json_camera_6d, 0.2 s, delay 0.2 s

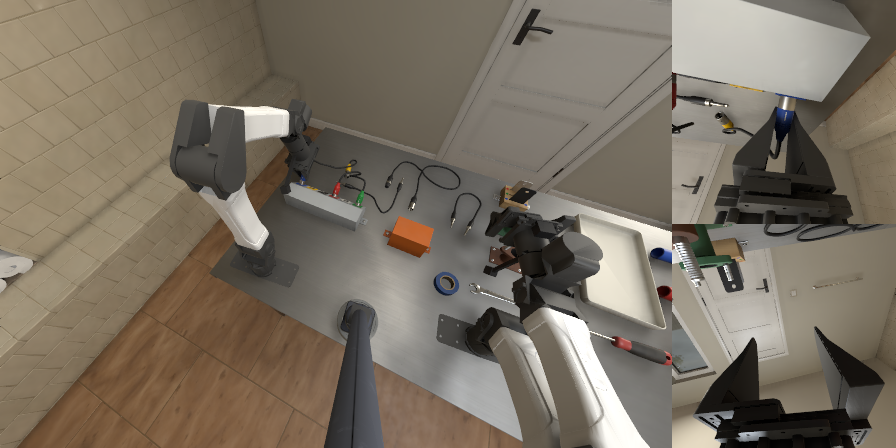R 446 -14 576, 26 -77 58, -97 -19 17, 75. L -110 -161 774, 16 20 97, -91 -36 22, 18. Camera 630, 0 -52 -85
{"right": {"position": [0.446, -0.014, 0.576], "rotation": [0.017, 0.606, 0.795, -0.966, -0.195, 0.170], "gripper": 0.075}, "left": {"position": [-0.110, -0.161, 0.774], "rotation": [-0.393, 0.911, -0.124, -0.905, -0.360, 0.224], "gripper": 0.018}}

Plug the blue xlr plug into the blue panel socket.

{"right": {"position": [0.446, -0.014, 0.576], "rotation": [0.018, 0.607, 0.795, -0.966, -0.195, 0.170], "gripper": 0.075}, "left": {"position": [-0.112, -0.157, 0.776], "rotation": [-0.395, 0.910, -0.122, -0.905, -0.363, 0.223], "gripper": 0.008}}
